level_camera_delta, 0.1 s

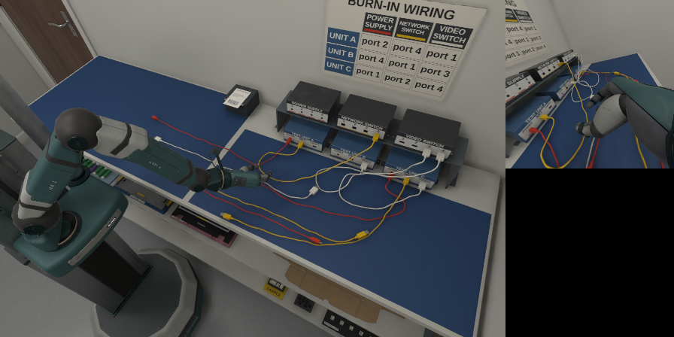R -52 852 661, 46 51 72, 84 0 -54, 22, tips 15 21 125, 15 73 126, 6 44 74. Base. Camera 1819, -8 78 62, 100 10 0

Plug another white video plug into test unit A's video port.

R548508471500507500500t500500500i500500500m500500500 B500500500
